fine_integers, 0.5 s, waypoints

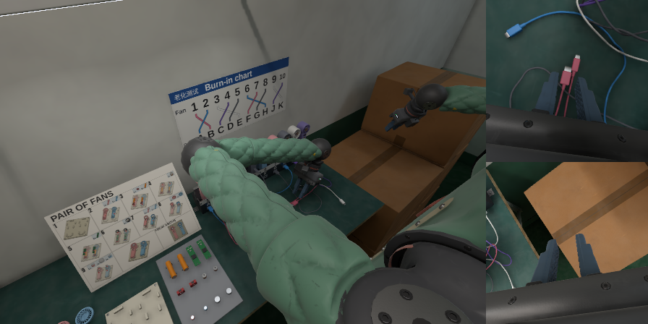R 480 -614 253, 44 -16 -88, -35 -94 0, 25. L 562 -171 66, -4 47 -88, 100 9 0, 24. Base. Camera 122 372 842, 64 -40 -66, -57 -82 -5
48042,-61398,25274,29243,-5265,7268,2497,56153,-17119,6607,-18447,-20213,-4685,2397,0,0,0

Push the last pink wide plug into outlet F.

48132,-61283,25395,29240,-5253,7282,2497,56183,-16920,5297,-18525,-20249,-4642,2397,3,-5,-3
